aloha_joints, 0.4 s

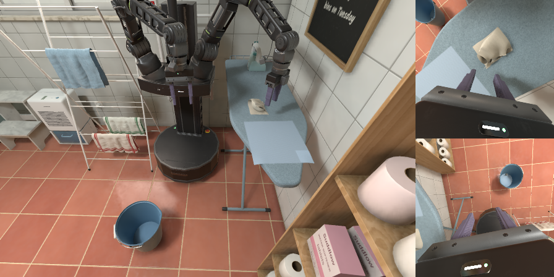R joints -40 43 9 80 -24 69 -138, 461 159 1005, 10 3 -99, 26 -97 0, 60. L joints 38 5 -9 99 -15 61 -169, 337 557 966, 0 0 -100, -79 62 0, 50. Torso joints 538. Camera 1143 380 1467, -71 -11 -70, -16 99 -1
[0.657, 0.086, -0.155, 1.735, -0.258, 1.071, -2.952, 0.45, -0.701, 0.755, 0.155, 1.391, -0.426, 1.202, -2.405, 0.54, 0.538]

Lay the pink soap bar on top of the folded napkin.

[0.651, 0.074, -0.158, 1.755, -0.263, 1.065, -2.877, 0.39, -0.701, 0.755, 0.155, 1.391, -0.426, 1.202, -2.404, 0.54, 0.538]
